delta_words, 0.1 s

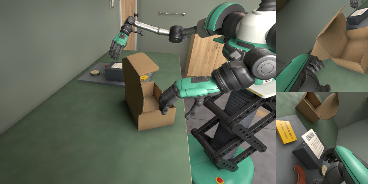R -118 305 941, -35 94 2, -13 -3 -99, 62, tips 15 8 125, 21 85 126, 4 85 126, -13 86 121, -28 88 109. L 119 273 357, -20 98 6, 93 21 -31, 50, tips 15 -15 124, 21 -80 125, 4 -80 126, -12 -80 122, -28 -82 110. Base. Camera 425, 1 51 86, 100 -2 0

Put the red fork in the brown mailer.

R left 39 up 1 away 35 cw 4 open 1t501499500i500500500m500500500l500500500 L right 0 tipaway 0 close 1t500500499i500500500m501500500r500499500l500500500
